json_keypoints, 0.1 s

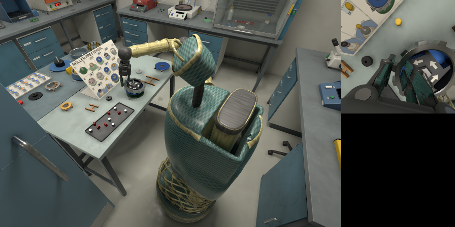R 664 -77 100, 14 12 -98, -73 -66 -18, 25. Base. Camera -163 536 837, 38 -56 -74, -82 -57 2
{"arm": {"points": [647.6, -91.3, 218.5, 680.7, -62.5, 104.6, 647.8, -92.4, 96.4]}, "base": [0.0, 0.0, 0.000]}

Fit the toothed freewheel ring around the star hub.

{"arm": {"points": [656.2, -83.2, 213.5, 673.0, -67.7, 95.3, 658.3, -81.1, 93.1]}}
